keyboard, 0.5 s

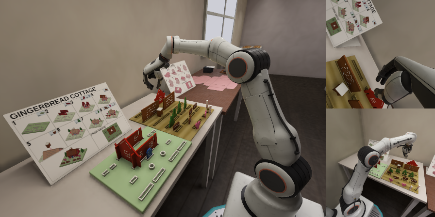R -70 306 920, 7 95 31, -97 -1 23, 22, tips 21 45 177, 33 88 178, 9 88 178, -14 57 94, -31 56 85. Base. Camera 482, -2 46 89, 100 5 0

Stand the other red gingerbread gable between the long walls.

> d18 f15 w93 i4 e14 j1 x1
